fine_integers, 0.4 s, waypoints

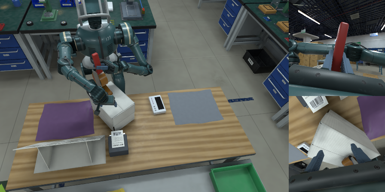R 568 -66 240, -25 22 -94, -41 -91 -10, 80. L 395 -75 407, 25 -85 46, -91 -37 -19, 22. Base. Camera 1231 -137 1167, -56 26 -79, 36 93 5
56844,-6649,23986,-28765,5978,4418,7959,39510,-7510,40723,9473,-8863,18287,2179,0,0,0

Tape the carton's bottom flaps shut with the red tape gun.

56041,-7248,23576,-27136,9117,5438,7959,39747,-7537,40236,9653,-8696,18121,0,2,2,-1
